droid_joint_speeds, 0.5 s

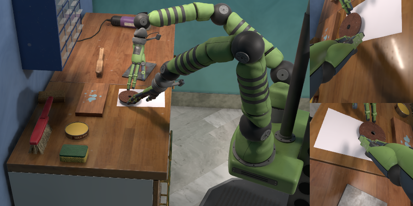R joints -4 54 36 65 -25 70 -61, 675 11 903, 3 -23 -97, -12 97 -23, 30, tips 63 122 85, 27 163 112, 5 172 120. L joints 59 0 62 132 -54 24 9, 488 299 889, -1 34 -94, -88 44 17, 33, tips 63 -122 85, 27 -164 110, 5 -175 116. Torso joints 322. Camera -196 1643 1921, 37 -76 -54, -89 -45 2

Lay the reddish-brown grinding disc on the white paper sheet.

[0.03, 0.02, -0.01, 0.00, 0.00, -0.02, -0.04, 0.71, 0.000, 0.000, 0.000, 0.000, 0.000, 0.000, 0.000, 0.002, -0.003, -0.05, 0.11, -0.01, 0.02, -0.25, 0.05, 0.23, 0.70, 0.000, 0.000, 0.000, 0.001, 0.003, 0.005, -0.001, 0.002, 0.005, 0.000]
